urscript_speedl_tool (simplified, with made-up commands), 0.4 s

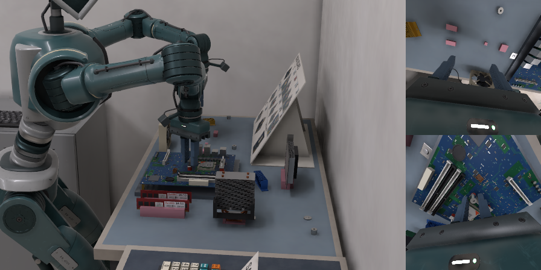R -34 645 1629, 0 100 0, -75 0 66, 22. L -11 583 1941, 0 100 1, -10 1 -99, 80. Base. Camera 708, 0 33 94, 100 0 0

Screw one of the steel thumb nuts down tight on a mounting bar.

right: speedl(in_tool([0.001, 0.000, 0.000, 0.01, 0.00, -2.09]), a=5)
right: rq_move(204)
left: speedl(in_tool([0.000, 0.000, 0.000, 0.00, 0.00, 0.00]), a=5)
left: rq_move(70)
set_base([0.000, 0.000, 0.000])
